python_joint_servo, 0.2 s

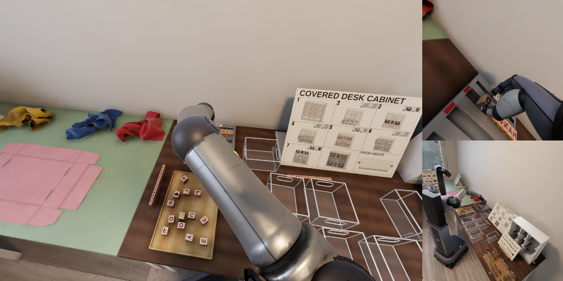R joints 107 -21 -35 67 42 -17 10, 668 -201 46, 3 -2 -100, 88 -48 3, 9, tips 13 24 104, 13 53 105, 6 38 53, -8 36 47. Torso joints 702. Base. Head -20 49. Camera 125 -27 611, 62 -22 -76, -34 -94 0
arm.servo_j([1.861, -0.363, -0.610, 1.163, 0.729, -0.298, 0.183])
arm.gripper.move(0.009)
arm.move_thumb(0.013, 0.024, 0.104)
arm.move_index(0.013, 0.053, 0.105)
arm.move_middle(0.006, 0.038, 0.053)
arm.move_ring(-0.008, 0.036, 0.047)
torso.move(0.702)
base.move(0.000, 0.000, 0.000)
head.move(-0.349, 0.856)

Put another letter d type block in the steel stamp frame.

arm.servo_j([1.854, -0.355, -0.605, 1.171, 0.731, -0.282, 0.181])
arm.gripper.move(0.000)
arm.move_thumb(0.014, 0.036, 0.101)
arm.move_index(0.015, 0.042, 0.101)
head.move(-0.346, 0.855)
